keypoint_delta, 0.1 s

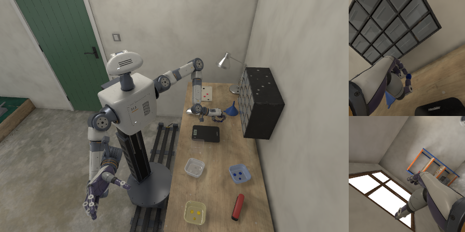R -222 572 253, 70 -16 -70, -72 -16 -68, 96, tips 15 -12 123, 21 106 124, 4 106 125, -13 107 122, -28 104 102. L 309 1024 1019, 53 85 -2, -85 53 3, 7, tips 18 -31 107, 18 -61 108, 7 -44 67, -10 -42 60, -22 -40 54. Base. Camera 1188, -3 68 73, 100 5 0

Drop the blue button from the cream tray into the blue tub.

R500500500 L492500453504497486493504482t500497499i501505497m500500500r500500500l501500500 B500500500
